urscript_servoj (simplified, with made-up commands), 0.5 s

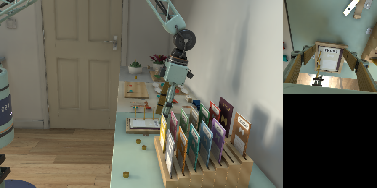R joints 4 54 87 -1 51 -5, 847 -67 60, -20 0 -98, 3 -100 0, 104. Torso joints 149. Base. Camera 701 -1068 466, 5 95 -30, 100 -3 6
servoj([0.0746, 0.9373, 1.5109, -0.0231, 0.8899, -0.0859])
rq_move(105)
set_torso([0.149])
set_base([0.000, 0.000, 0.0000])

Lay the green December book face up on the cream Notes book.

servoj([0.0918, 0.7393, 1.6584, -0.0777, 0.7160, -0.0754])
rq_move(100)
set_base([0.000, 0.000, -0.0001])
